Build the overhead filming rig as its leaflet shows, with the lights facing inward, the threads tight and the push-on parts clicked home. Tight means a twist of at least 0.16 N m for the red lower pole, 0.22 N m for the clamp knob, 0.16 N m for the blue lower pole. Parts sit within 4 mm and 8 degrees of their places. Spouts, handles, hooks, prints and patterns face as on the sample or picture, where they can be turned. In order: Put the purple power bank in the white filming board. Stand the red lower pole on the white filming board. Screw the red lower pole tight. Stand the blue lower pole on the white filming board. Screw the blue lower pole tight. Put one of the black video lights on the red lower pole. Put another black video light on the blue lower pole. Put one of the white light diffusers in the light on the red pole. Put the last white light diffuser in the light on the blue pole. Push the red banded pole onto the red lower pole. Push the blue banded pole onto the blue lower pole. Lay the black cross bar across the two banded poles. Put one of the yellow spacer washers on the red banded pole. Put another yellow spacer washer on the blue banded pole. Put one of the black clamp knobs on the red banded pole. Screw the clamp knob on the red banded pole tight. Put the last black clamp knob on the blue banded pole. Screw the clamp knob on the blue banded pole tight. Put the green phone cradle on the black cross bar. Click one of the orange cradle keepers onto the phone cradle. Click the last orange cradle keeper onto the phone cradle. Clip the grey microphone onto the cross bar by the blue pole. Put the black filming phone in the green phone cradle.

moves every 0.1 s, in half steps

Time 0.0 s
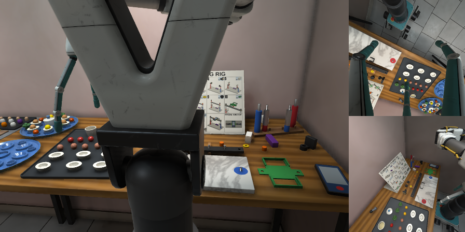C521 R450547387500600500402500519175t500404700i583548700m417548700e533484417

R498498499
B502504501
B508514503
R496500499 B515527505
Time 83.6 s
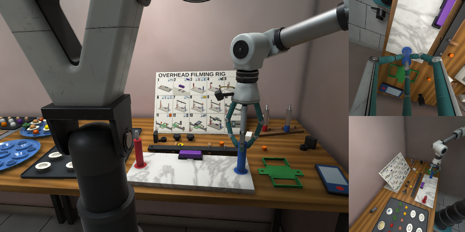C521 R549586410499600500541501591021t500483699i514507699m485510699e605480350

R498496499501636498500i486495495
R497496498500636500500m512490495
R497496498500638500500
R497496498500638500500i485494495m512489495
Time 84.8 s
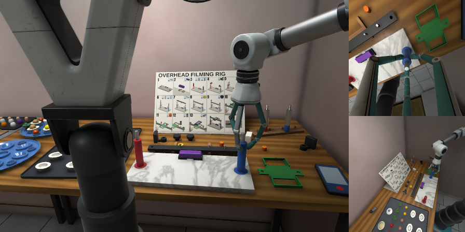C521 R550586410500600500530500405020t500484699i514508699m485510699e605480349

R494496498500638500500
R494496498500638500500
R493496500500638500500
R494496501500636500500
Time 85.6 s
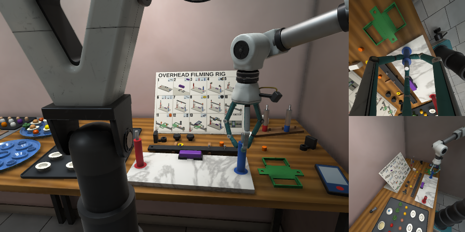C521 R550586409500600500404500473020t500484699i514508699m485509699e605480349

R496496502500634500500
R496496502501620498500
R496496502501598498500
R496496502501562498500i481493493m516486493
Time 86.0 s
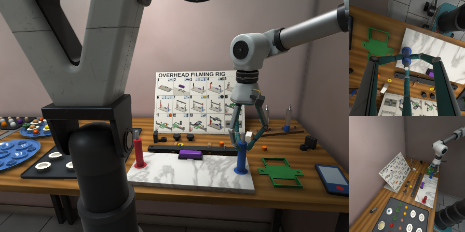C521 R549586409500600500410500543020t500483699i513508699m485509699e605481349

R496496502502532501500
hold
hold
hold
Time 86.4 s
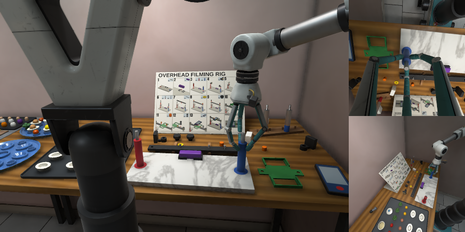C521 R549586409499600500417500556020t500483699i513508699m484509699e605480349

R498496503500492500500t500510497i486495495m513490495
R499496502500482500500t500503499i495498498m504497498
R499496502501458498500t500499500i501500500m499500500
R499496502501430498500t500499500i501501500m499501500
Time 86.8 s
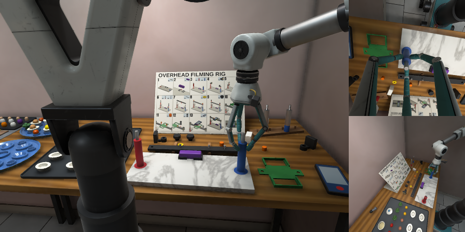C521 R549586409499600500414500551022t500482699i514508699m483509699e605480349

R499498502501402498500t500499500i501501500m499501500
R497498500500382500500t500498500i501500500m498502500
R497498500500374500500t500495500i505502500m496502500
R497498498500370500500t500496500i506502499m497502500
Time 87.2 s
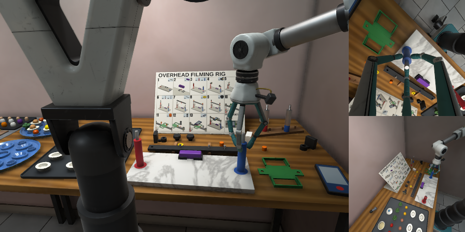C521 R549586410500600500401500487030t500478699i517511700m481511699e605481349

R497498498500368500500
R497498498500368500500i502500500
R497498498500368500500
R497498498500368500500i499500500
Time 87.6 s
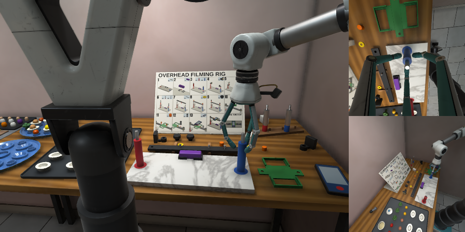C521 R549586410500600500438500421035t500476699i522512699m479512699e605481349

R497498498500368500500i499500500
R498498499502368501500
R498498499502368501500
R498498499503368500500
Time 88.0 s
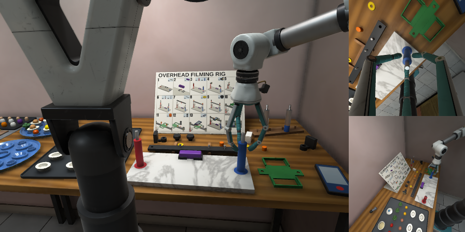C521 R549586410499600500511500401035t500476699i521512699m479512699e605480349

R496498499501368498500
R496496499501368498500
R496496499500368500500
R498498499500368500500
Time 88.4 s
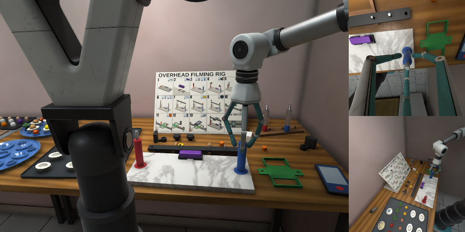C521 R549586410500600500578500437035t500476699i521512699m479512699e605481349

R498498499500368500500
R498498499500368500500
R497498498500368500500
R497498498500368500500
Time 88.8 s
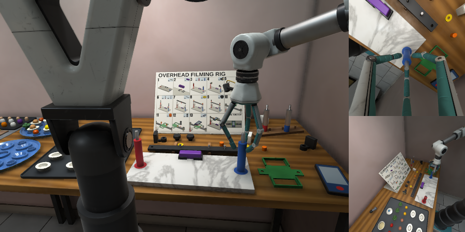C521 R549586410500600500600500509035t500476699i521512699m479512699e605481349

R497498498500368500500
R497498498500368500500
R497498498500368500500
R497498498500368500500
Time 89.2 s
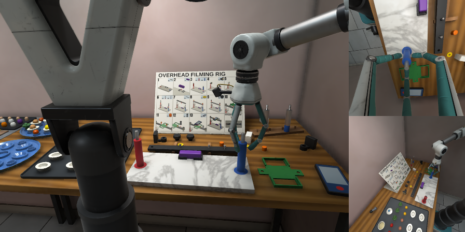C521 R549586410500600500572500570035t500476699i521512699m479512699e605481349

R498498499500368500500
R498498499500370500500
R497498500500384500500
R496498499500406500500
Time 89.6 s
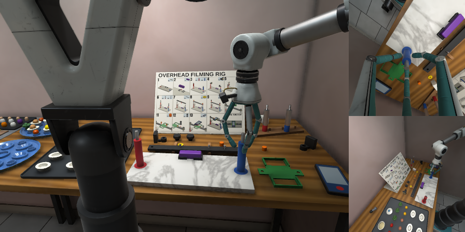C521 R549586410500600500495500600035t500476699i521512699m479512699e605481349

R496498499500440500500
hold
hold
R498496499
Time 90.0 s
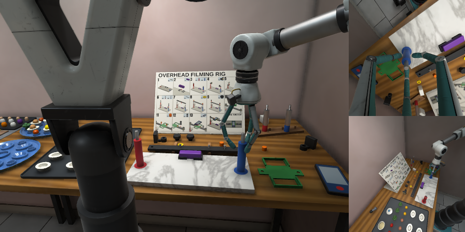C521 R549586410500600500469500595035t500476699i521512699m479512699e605481349

hold
hold
Rt500505500i496498500m504498500
R497498498501504498500
R497498498501506498500t500505500i496498500m504498500
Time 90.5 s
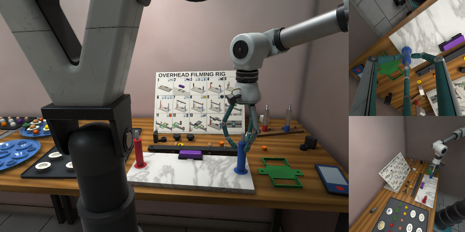C521 R549586410500600500470500595027t500480700i517510699m483510699e605481349

R497498498500512500500t500505500i496498500m504498500
R498498499500522500500t500500499i496498500m504498500
R497498500500538500500t500499500i496498500m500499500
R496498499500562500500t500505498i496498498m504497498
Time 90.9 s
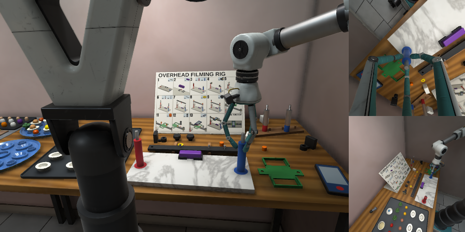C521 R549585410500600500485500599024t500480699i515508700m484510700e605481349

R497498498500586500500t500512497i490495496m510493496
R497498498500608500500t500517495i484492494m517489493
R498498499500624500500i484492494m516488493
R497498500500634500500
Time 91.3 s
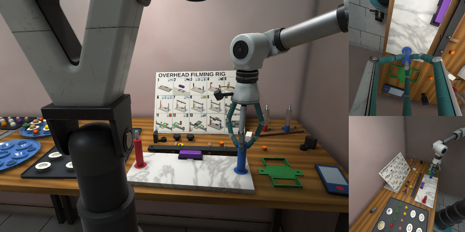C521 R549586410500600500547500588020t500483699i514508699m486510699e605481349

R498498499500638500500t500514496m516487494
R497498498500638500500
R497498498500638500500m515486493
R496498499500638500500
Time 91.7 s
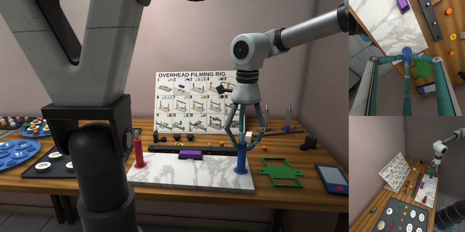C521 R549586410499600500596501527020t500484699i514508699m486510699e605481349

R497498498500638500500
R497498498500638500500
R497498498500638500500
R496498499500638500500
